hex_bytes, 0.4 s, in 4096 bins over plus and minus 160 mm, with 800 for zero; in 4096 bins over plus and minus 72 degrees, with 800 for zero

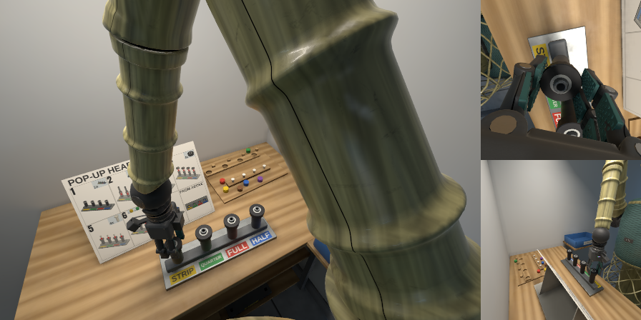R -199 579 327, 0 100 0, 2 0 100, 48. Base. Camera 712, 0 63 78, 100 0 0

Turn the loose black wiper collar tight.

8008008007FF80186B6EA800800800
